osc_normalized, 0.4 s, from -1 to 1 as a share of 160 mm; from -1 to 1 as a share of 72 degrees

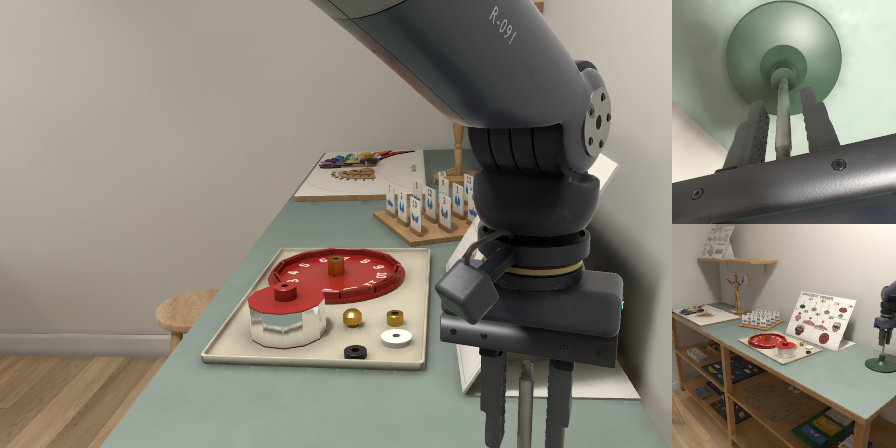R 568 -166 122, -1 0 -100, 1 100 0, 30. Base. Camera 159 -218 398, 87 41 -28, 41 -91 -5

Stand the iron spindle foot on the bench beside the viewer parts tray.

[-0.001, -0.004, -0.010, 0.000, 0.000, 0.000, 1.00, 0.000, 0.000, 0.000]
